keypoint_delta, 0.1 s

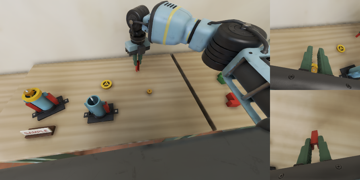R 14 360 450, 1 100 0, 88 -1 47, 16. L -418 189 234, 24 55 80, 96 0 -29, 13. Base. Head -8 54. Camera 446, 0 81 59, 100 0 0

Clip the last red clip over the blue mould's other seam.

R490464488515500506485500494 L500500500 B500500500 E500500
